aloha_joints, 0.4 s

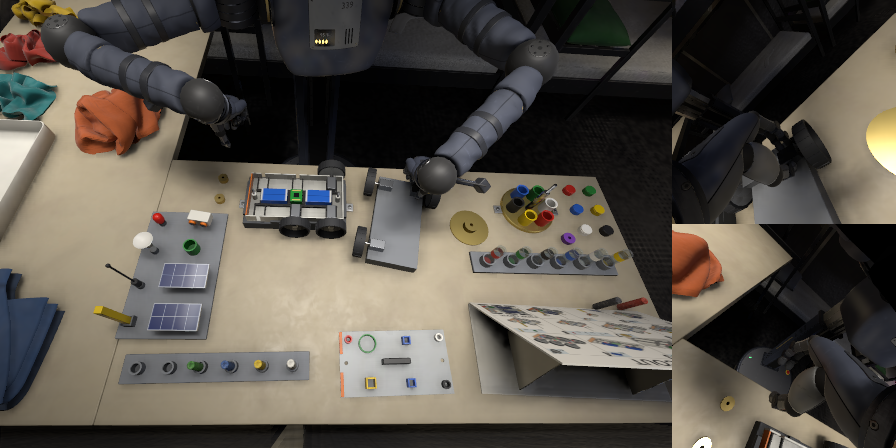R joints 79 74 -80 129 122 -105 -109, 271 -291 133, 0 0 -100, -98 19 0, 43, tips 15 18 124, 24 76 125, 7 76 125, -10 40 66, -21 39 59. L joints 91 27 -107 84 113 -104 -146, 459 171 56, 0 0 -100, 92 -38 0, 23, tips 15 -27 124, 24 -65 126, 6 -65 125, -10 -41 66, -22 -39 59. Torso joints 702. Base. Camera 864 -182 744, -44 15 -89, 20 98 6
[1.585, 0.466, -1.875, 1.475, 1.977, -1.816, -2.542, 0.23, 0.015, -0.027, 0.124, 0.024, -0.065, 0.126, 0.006, -0.065, 0.125, -0.010, -0.041, 0.066, -0.022, -0.039, 0.059, 1.372, 1.289, -1.398, 2.244, 2.121, -1.839, -1.910, 0.45, 0.015, 0.018, 0.124, 0.024, 0.076, 0.125, 0.007, 0.076, 0.125, -0.010, 0.040, 0.066, -0.021, 0.039, 0.059, 0.702, 0.000, 0.000, 0.000]

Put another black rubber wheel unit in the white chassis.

[1.585, 0.466, -1.874, 1.476, 1.977, -1.816, -2.541, 0.04, 0.016, -0.039, 0.122, 0.023, -0.059, 0.124, 0.006, -0.060, 0.123, -0.010, -0.041, 0.063, -0.021, -0.039, 0.056, 1.372, 1.289, -1.398, 2.244, 2.121, -1.839, -1.911, 0.45, 0.015, 0.018, 0.124, 0.024, 0.076, 0.125, 0.007, 0.076, 0.125, -0.010, 0.040, 0.066, -0.021, 0.039, 0.060, 0.702, 0.000, 0.000, 0.000]
